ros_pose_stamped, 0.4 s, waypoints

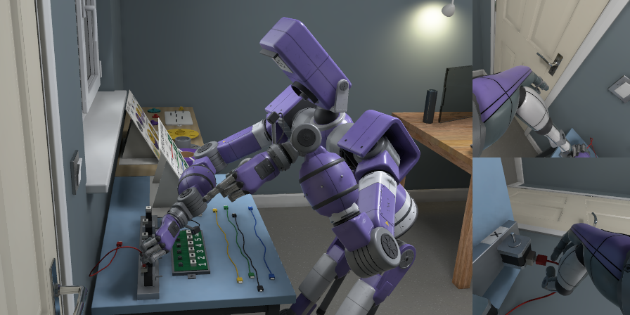R 637 -74 104, 83 -22 -51, 28 96 4, 5, tips 18 32 107, 18 62 109, 6 43 74, -10 40 66. L 520 173 385, 44 -69 -57, -79 -61 12, 72, tips 15 12 123, 15 -105 124, 6 -44 74, -10 -40 66. Base. Camera 1030 1189 843, -45 -83 -32, -88 47 3
right_pose: {position: {x: 0.6373, y: -0.0739, z: 0.1035}, orientation: {x: 0.132, y: 0.858, z: -0.053, w: 0.494}}
right_gripper: {position: 0.0052}
right_thumb: {thumb_x: 0.0175, thumb_y: 0.0324, thumb_z: 0.1067}
right_index: {index_x: 0.0179, index_y: 0.0617, index_z: 0.1085}
right_middle: {middle_x: 0.0063, middle_y: 0.0434, middle_z: 0.0738}
right_ring: {ring_x: -0.0101, ring_y: 0.0400, ring_z: 0.0659}
left_pose: {position: {x: 0.5202, y: 0.1726, z: 0.3849}, orientation: {x: 0.808, y: -0.366, z: 0.389, w: 0.251}}
left_gripper: {position: 0.0718}
left_thumb: {thumb_x: 0.0151, thumb_y: 0.0123, thumb_z: 0.1230}
left_index: {index_x: 0.0155, index_y: -0.1055, index_z: 0.1238}
left_middle: {middle_x: 0.0059, middle_y: -0.0436, middle_z: 0.0741}
left_ring: {ring_x: -0.0098, ring_y: -0.0403, ring_z: 0.0662}
base: {forward: 0.0000, left: 0.0000, turn_left: 0.000}

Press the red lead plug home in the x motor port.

right_pose: {position: {x: 0.6374, y: -0.0721, z: 0.1034}, orientation: {x: 0.131, y: 0.858, z: -0.052, w: 0.494}}
right_gripper: {position: 0.0001}
right_thumb: {thumb_x: 0.0174, thumb_y: 0.0355, thumb_z: 0.1068}
right_index: {index_x: 0.0190, index_y: 0.0536, index_z: 0.1082}
right_middle: {middle_x: 0.0062, middle_y: 0.0437, middle_z: 0.0739}
right_ring: {ring_x: -0.0101, ring_y: 0.0400, ring_z: 0.0660}
left_pose: {position: {x: 0.5203, y: 0.1727, z: 0.3848}, orientation: {x: 0.808, y: -0.366, z: 0.389, w: 0.251}}
left_gripper: {position: 0.0717}
left_thumb: {thumb_x: 0.0150, thumb_y: 0.0120, thumb_z: 0.1231}
left_index: {index_x: 0.0157, index_y: -0.1056, index_z: 0.1242}
left_middle: {middle_x: 0.0059, middle_y: -0.0435, middle_z: 0.0740}
left_ring: {ring_x: -0.0097, ring_y: -0.0404, ring_z: 0.0665}
base: {forward: -0.0001, left: 0.0001, turn_left: 0.000}
